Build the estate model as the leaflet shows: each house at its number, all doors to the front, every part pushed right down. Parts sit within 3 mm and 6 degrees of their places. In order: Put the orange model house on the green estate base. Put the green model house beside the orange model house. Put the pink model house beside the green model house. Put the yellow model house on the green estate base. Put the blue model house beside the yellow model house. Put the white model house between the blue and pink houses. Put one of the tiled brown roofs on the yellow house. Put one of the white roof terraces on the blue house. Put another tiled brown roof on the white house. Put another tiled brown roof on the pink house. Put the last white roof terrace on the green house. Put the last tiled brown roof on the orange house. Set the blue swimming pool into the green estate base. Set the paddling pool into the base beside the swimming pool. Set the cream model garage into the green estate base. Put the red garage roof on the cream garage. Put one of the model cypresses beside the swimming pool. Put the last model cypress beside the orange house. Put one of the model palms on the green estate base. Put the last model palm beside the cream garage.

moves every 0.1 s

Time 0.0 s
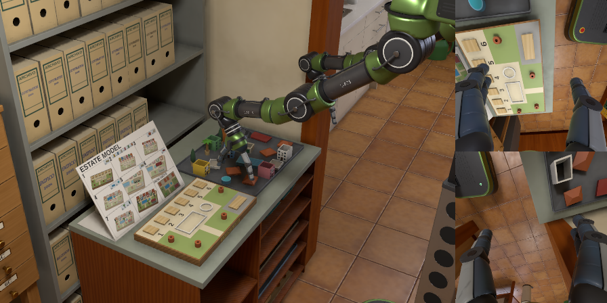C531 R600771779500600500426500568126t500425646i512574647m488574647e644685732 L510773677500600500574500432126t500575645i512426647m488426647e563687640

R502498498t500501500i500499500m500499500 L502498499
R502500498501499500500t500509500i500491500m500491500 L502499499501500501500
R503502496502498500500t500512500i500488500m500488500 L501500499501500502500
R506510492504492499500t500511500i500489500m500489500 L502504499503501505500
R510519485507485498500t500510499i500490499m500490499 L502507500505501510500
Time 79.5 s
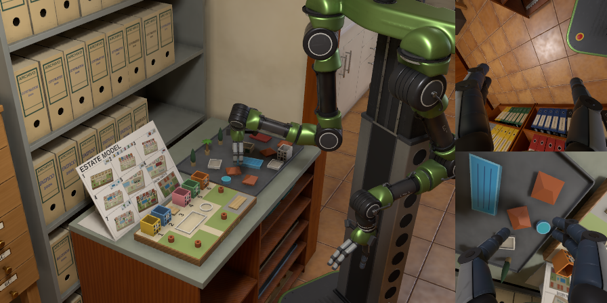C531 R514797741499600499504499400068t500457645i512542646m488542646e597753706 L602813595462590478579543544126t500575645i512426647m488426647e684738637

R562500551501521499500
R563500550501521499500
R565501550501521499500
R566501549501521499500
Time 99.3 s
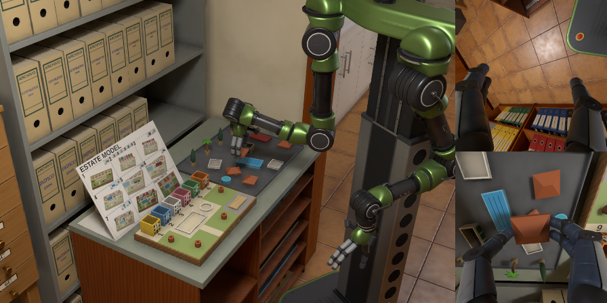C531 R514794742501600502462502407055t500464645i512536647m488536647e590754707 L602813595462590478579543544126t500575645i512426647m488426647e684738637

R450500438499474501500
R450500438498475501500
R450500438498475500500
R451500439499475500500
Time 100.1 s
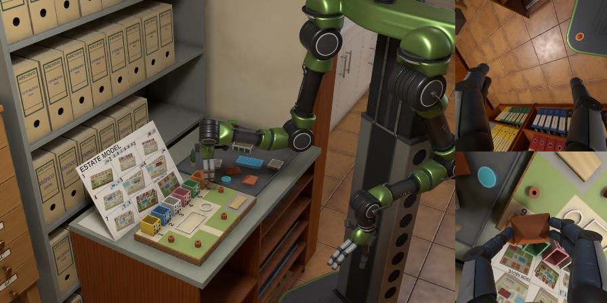C531 R481795700500600501521501402055t500464645i512536647m488536647e566753705 L602813595462590478579543544126t500575645i512426647m488426647e684738637

R451499439499474500500
R450499439499474500500
R450499438499474501500
R450499439499475501500
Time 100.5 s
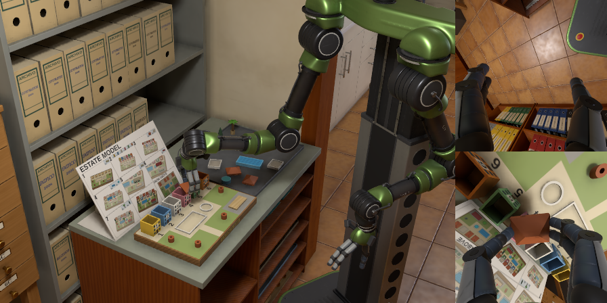C531 R464795679501600501549500413055t500464645i512536647m488536647e552749696 L602813595462590478579543544126t500575645i512426647m488426647e684738637

R451499439499475501500
R451499439499475501500
R451499440499474501500
R453498441499475501500
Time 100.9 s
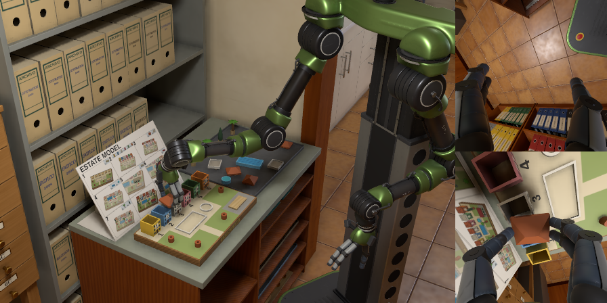C531 R447795659500600501572500431055t500464645i512536647m488536647e537740686 L602813595462590478579543544126t500575645i512426647m488426647e684737637

R456498446499477501500
R466499458499482501500
R478501473499488501500
R489505486
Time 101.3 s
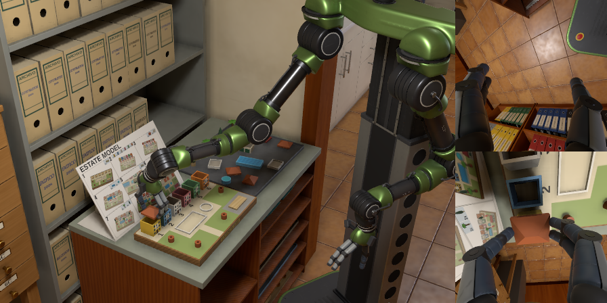C531 R435795643500600501586500449055t500464645i512536647m488536647e525728676 L602813594462590478579543544126t500575645i512426647m488426647e684737637

R496509495
R499509499
R500507501
R500503501
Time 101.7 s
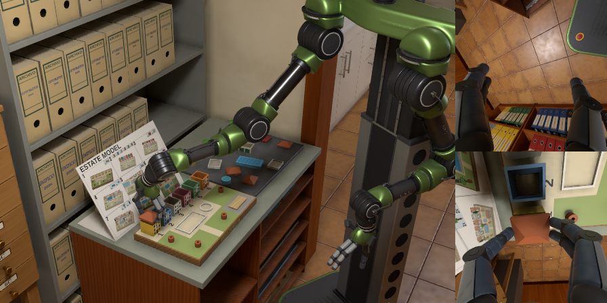C531 R434798641500600500587500451055t500464645i512536647m488536647e523726675 L602813595462590478579543544126t500575645i512426647m488426647e684737637

R500501501
hold
hold
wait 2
R501499501499501499500
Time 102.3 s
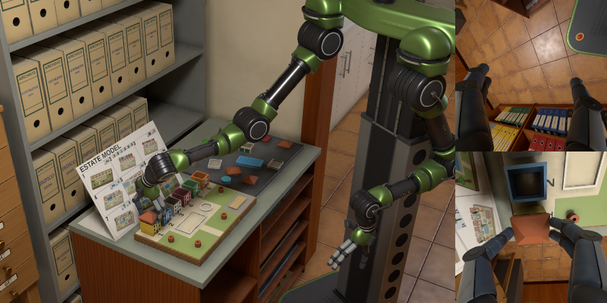C531 R434799642500600500587500451055t500464645i512536647m488536647e523726675 L602813595462590478579543544126t500575645i512426647m488426647e684737637

R501500501
R500502501499501499500
R501503501
R501504501
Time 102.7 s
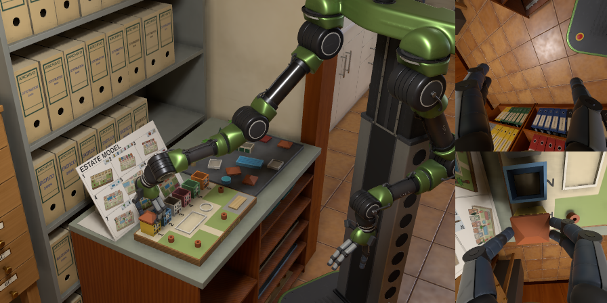C531 R434799642501600499587499450055t500464645i512536647m488536647e522725675 L602813595462590478579543544126t500575645i512426647m488426647e684737637

R501504501
R501505501
R501504500
hold
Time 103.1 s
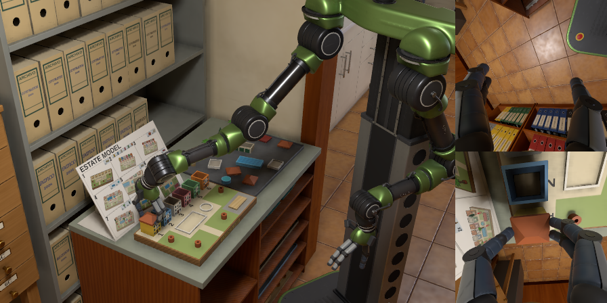C531 R434801642501600499586499450055t500464645i512536647m488536647e522724675 L602813595462590478579543544126t500575645i512426647m488426647e684737637

R501502500
hold
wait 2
R500499500
hold
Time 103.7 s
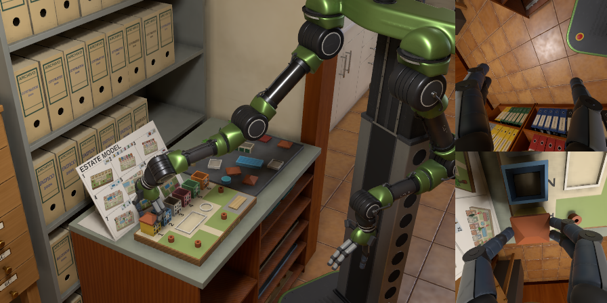C531 R434801642501600499586498450055t500464645i512536646m488536647e521724675 L602813595462590478579543544126t500575645i512426647m488426647e684737637

hold
R501500500
R501499501
hold
hold
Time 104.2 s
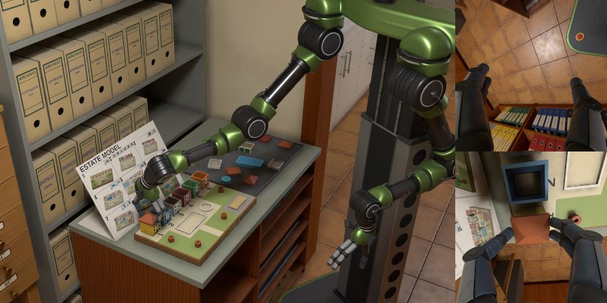C531 R433801642501600499586498450055t500464645i512536646m488536647e521724675 L602813595462590478579543544126t500575645i512426647m488426647e684737637

hold
Rt500509499i500493499m500492499
Rt500502500i500498500m500498500
Rt500499500i500501500m500501500
Rt500498500i500502500m500502500
Rt500497500i500503500m500503500
Rt500495500i500504500m500504500
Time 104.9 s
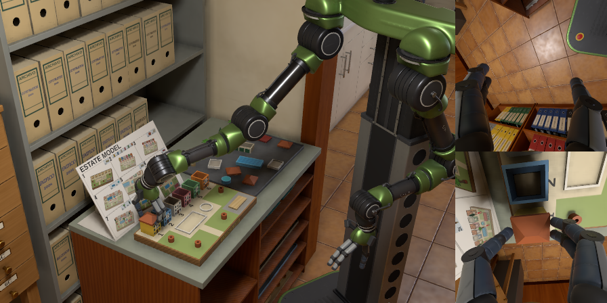C531 R433801642501600499586499450061t500461645i512539647m488539647e521724675 L602813595462590478579543544126t500575645i512426647m488426647e684737637

Rt500493500i500506500m500506500
R501499500
Rt500497500i500503500m500503500
hold
hold
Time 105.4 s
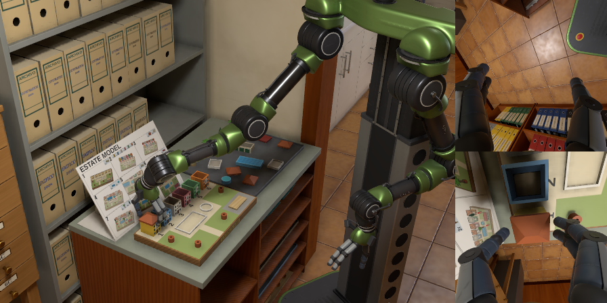C531 R433801642501600499586499450072t500455645i512544647m488544647e521724675 L602813595462590478579543544126t500575645i512426647m488426647e684737637

R502495501
R504488505500501500500
R512472516500505500500
R521457530500509500500
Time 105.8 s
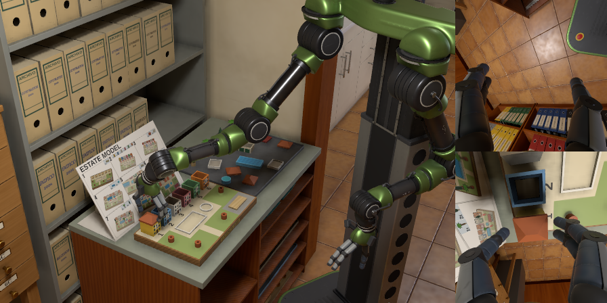C531 R435795644501600499585499447072t500455645i512544647m488544647e524727676 L602813594462590479579543544126t500575645i512426647m488426647e684737637

R533446546500514500500
R541445557500517499500
R547457562500519499500
R549471563500520499500
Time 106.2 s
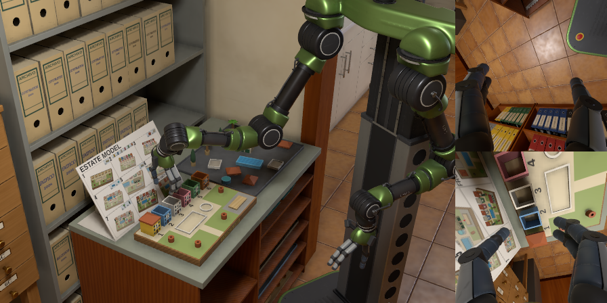C531 R448779663500600498573499432072t500455645i512544647m488544647e536740687 L602813595462590478579543544126t500575645i512426647m488426647e684737637

R550486562501521499500
R550494562501521499500
R552498561501521499500
R553499560501520499500
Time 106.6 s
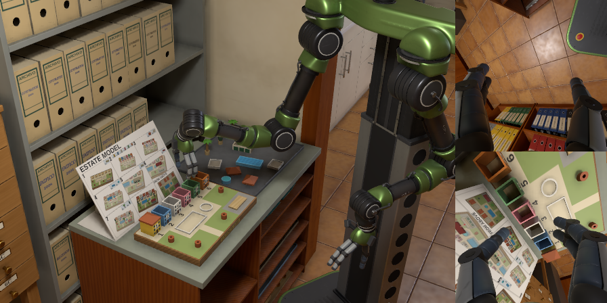C531 R465776684499600498555499416072t500455645i512544647m488544647e550748697 L602813595462590478579543544126t500575645i512426647m488426647e684737637

R554500558501520499500
R554500557501521499500
R556500556501521499500
R557500555501521499500
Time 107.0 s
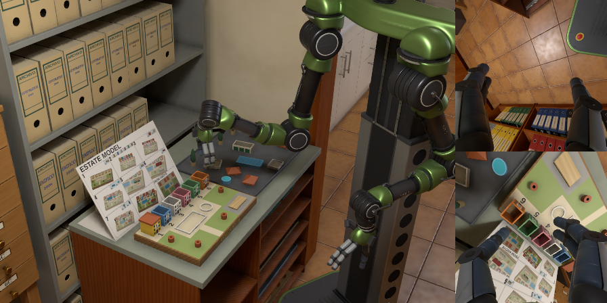C531 R483776703499600499533499406072t500455645i512544647m488544647e565753704 L602813595462590478579543544126t500575645i512426647m488426647e684738637

R558500554501520499500
R558500553500520499500
R559500552501521499500
R560500551501521499500
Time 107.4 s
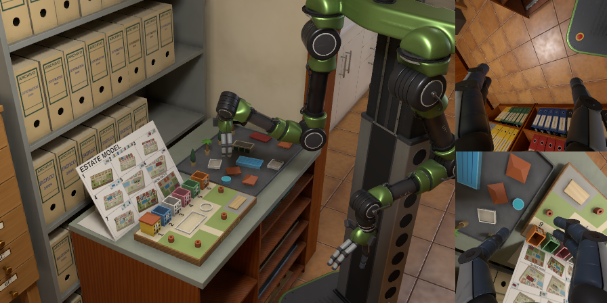C531 R502776721499600498510499401072t500455645i512544647m488544647e581754709 L602813595462590478579543544126t500575645i512426647m488426647e684738637

R561500550501521499500
R563500549501520499500
R564500547501520499500
R565500546501521499500
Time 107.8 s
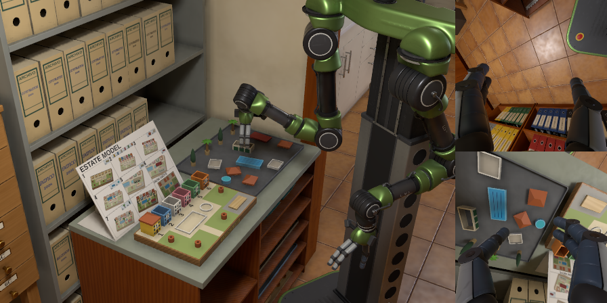C531 R523776738499600498487498401072t500455645i512544647m488544647e597753706 L602813595462590478579543544126t500575645i512426647m488426647e684738637

R565500545501521499500
R565501544501521499500
R564505541501520499500
R560512537501518499500
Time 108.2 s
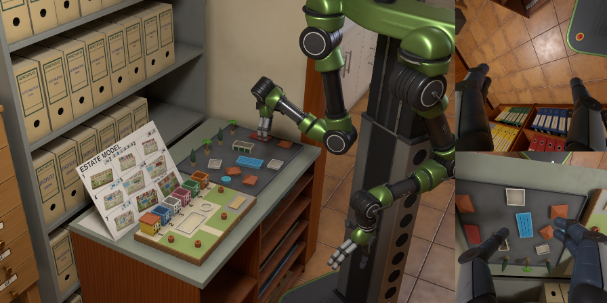C531 R544777753499600498464498407072t500455645i512544647m488544647e606750695 L602813595462590478579543544126t500575645i512426647m488426647e684738637

R546527527501513499500
R530542518502509499500
R515555509
R506561504
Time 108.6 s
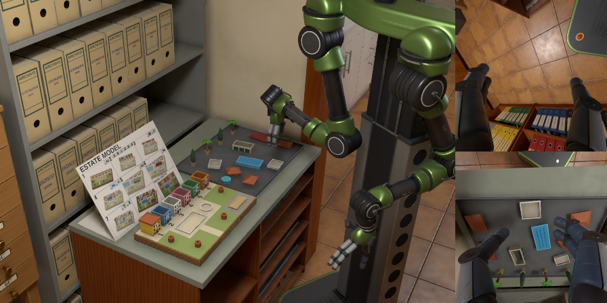C531 R554791759500600499454499411072t500455645i512544647m488544647e607748684 L602813595462590478579543544126t500575645i512426647m488426647e684738637

R502562501
R501557500
R500543500
R500528500
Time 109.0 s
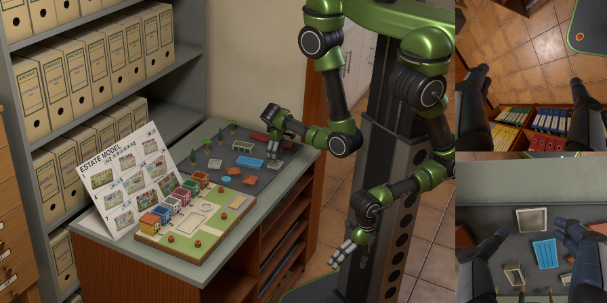C531 R555809759500600500454500411072t500455645i512544647m488544647e608747683 L602813595462590478579543544126t500575645i512426647m488426647e684738637

R500513500
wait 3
R500500500
hold
hold
R499501500
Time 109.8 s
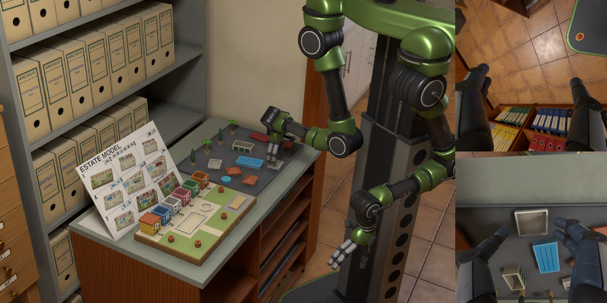C531 R555811759500600500454500411072t500455645i512544647m488544647e608747683 L602813595462590478579543544126t500575645i512426647m488426647e684738637

hold
hold
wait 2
R499501499
R499508499
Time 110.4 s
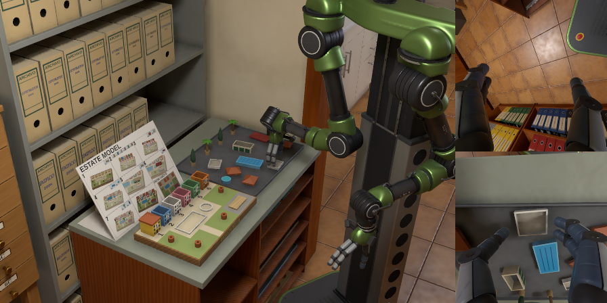C531 R554812759500600500454500411072t500455645i512544647m488544647e608747684 L602813595462590478579543544126t500575645i512426647m488426647e684738637

R499516499
R499520500
R500519500
R500513500
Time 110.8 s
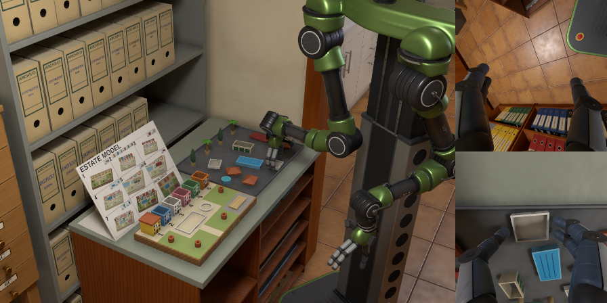C531 R554817759500600500454500411072t500455645i512544647m488544647e607748684 L602813595462590478579543544126t500575645i512426647m488426647e684738637

R500506500
hold
hold
Rt500508500i500492500m500492500
Rt500512500i500488500m500488500
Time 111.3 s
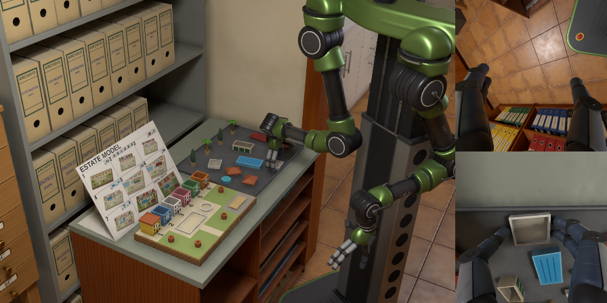C531 R554819759500600500454500411069t500457645i512543647m488543647e607748684 L602813595462590478579543544126t500575645i512426647m488426647e684738637

Rt500503500i500498500m500498500
Rt500504499i500496499m500497499
Rt500508499i500494499m500494499
Rt500513498i500490499m500490499
Rm500491499
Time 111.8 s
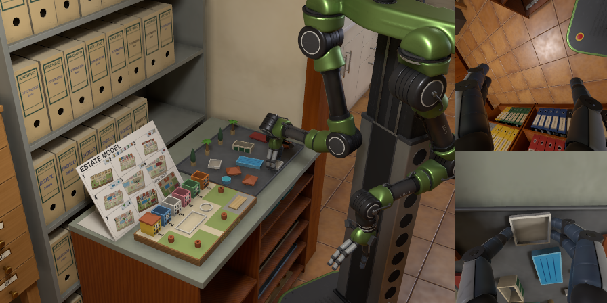C531 R554819759500600500454500411056t500464645i512537646m488537647e607748684 L602813595462590478579543544126t500575645i512426647m488426647e684738637

Rt500513498i500489499m500490499
hold
hold
R500495500
R500488500
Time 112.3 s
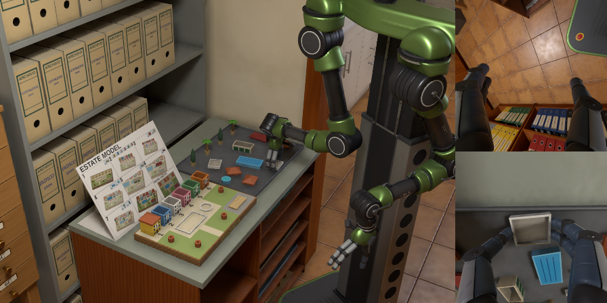C531 R554819759500600500454500411055t500464645i512536647m488536647e607748684 L602813595462590478579543544126t500575645i512426647m488426647e684738637

R500472500
R500457500
R499445500
R496439498
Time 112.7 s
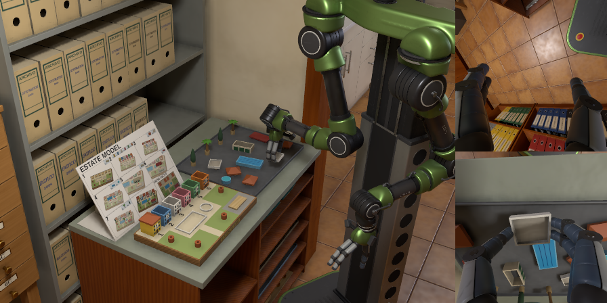C531 R554806759500600500454500411055t500464645i512536647m488536647e608747684 L602813595462590478579543544126t500575645i512426647m488426647e684738637

R485437492499496500500
R471437485499491500500
R455442475499485500500
R443450468499481500500
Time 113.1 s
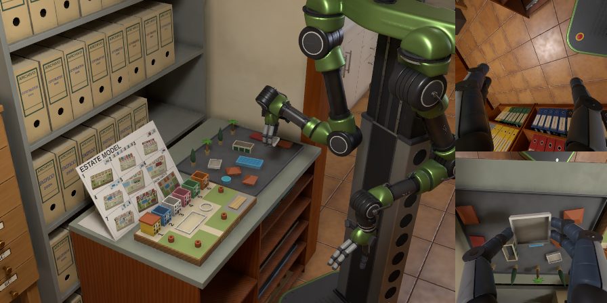C531 R546785754500600500462500408055t500464645i512536647m488536647e608749690 L602813595462590478579543544126t500575645i512426647m488426647e684738637

R436466462499479500500
R433482459499478500500
R434493457499478500500
R435498456499478500500
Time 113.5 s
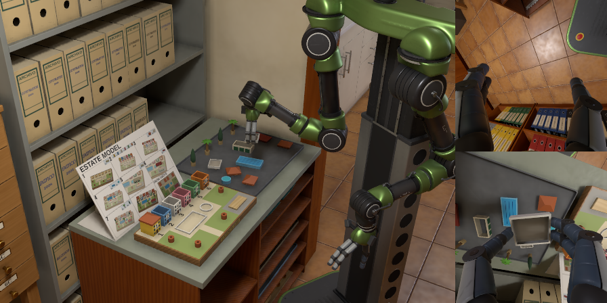C531 R525776741500600500486500401055t500464645i512536647m488536647e599753704 L602813595462590478579543544126t500575645i512426647m488426647e684738637

R437500455499478500500
R438500453499478500500
R439500452499477500500
R440500451499477501500
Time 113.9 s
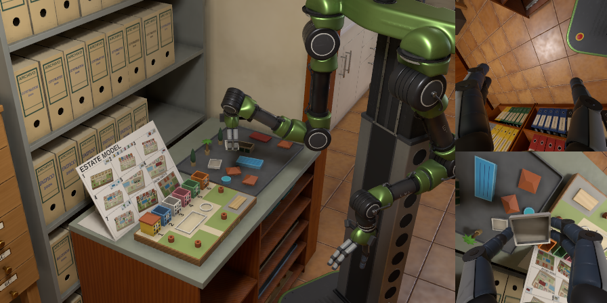C531 R504776726501600500512500401055t500464645i512536647m488536647e584754709 L602813595462590478579543544126t500575645i512426647m488426647e684738637

R441500450499477501500
R443500449499478501500
R444500447499478501500
R445500446500478501500
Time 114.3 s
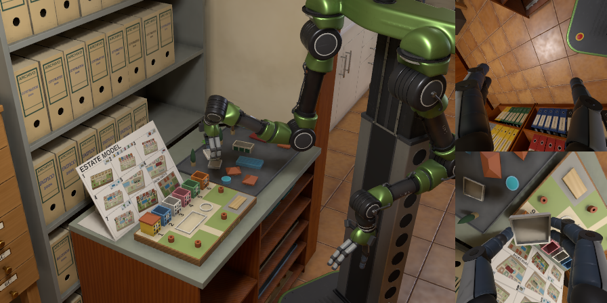C531 R484776708501600500537500407055t500464645i512536647m488536647e568753706 L602813595462590478579543544126t500575645i512426647m488426647e684738637

R446500444500478501500
R447500443499478501500
R449500442499478501500
R450500441499477501500
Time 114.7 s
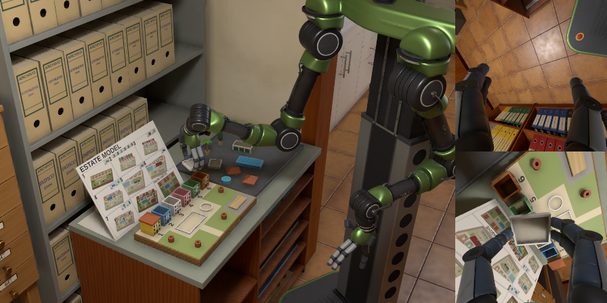C531 R467776689501600500559500420055t500464645i512536647m488536647e554750700 L602813595462590478579543544126t500575645i512426647m488426647e684738637

R451501440499477501500
R453505439499478501500
R455518439499479501500
R460532443499480501500
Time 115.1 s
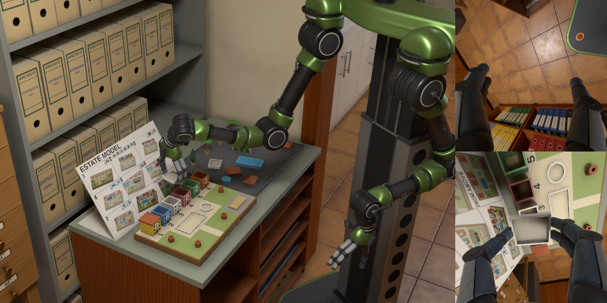C531 R450778669501600500578499437055t500464645i512536647m488536647e540743691 L602813595462590478579543544126t500575645i512426647m488426647e684738637

R470546456499484501500
R481551470499489501500
R491543485
R497529493
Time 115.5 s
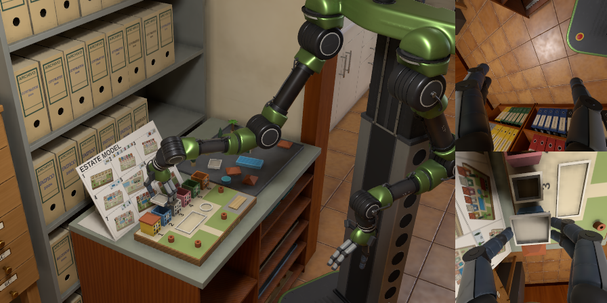C531 R442793656501600500586499450055t500464645i512536647m488536647e534738685 L602813594462590478579543544126t500575645i512426647m488426647e684737637

R499516498
R501509500
R501505501
R501503501
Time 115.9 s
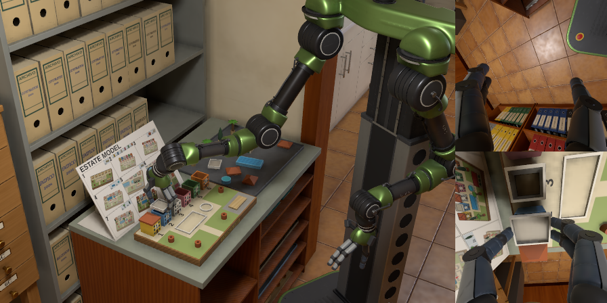C531 R442798656501600500587499450055t500464645i512536647m488536647e534738685 L602813595462590478579543544126t500575645i512426647m488426647e684737637

hold
hold
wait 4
R502498500
hold
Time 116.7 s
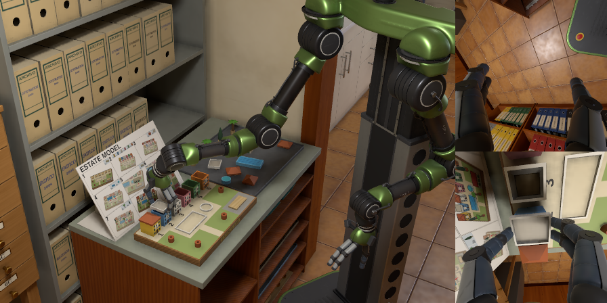C531 R442798656501600500587499450055t500464645i512536647m488536647e534738685 L602813595462590478579543544126t500575645i512426647m488426647e684737637

hold
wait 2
R500500500
R499500500501500500500
R498501499
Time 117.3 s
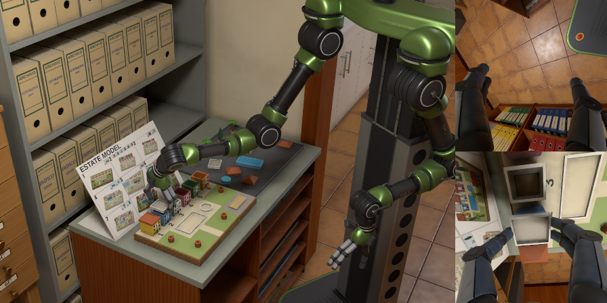C531 R442798656501600500587500450055t500464645i512536647m488536647e534738685 L602813595462590478579543544126t500575645i512426647m488426647e684737637

R499503499
R500505500
R501506501
R501505501
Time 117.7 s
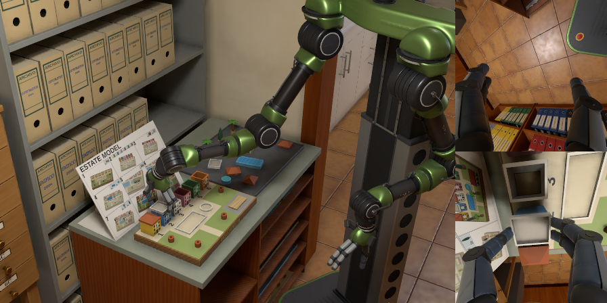C531 R441800656501600501587500450055t500464645i512536647m488536647e534738685 L602813595462590478579543544126t500575645i512426647m488426647e684737637

R501505501
R501506500
R500500500
R501499500
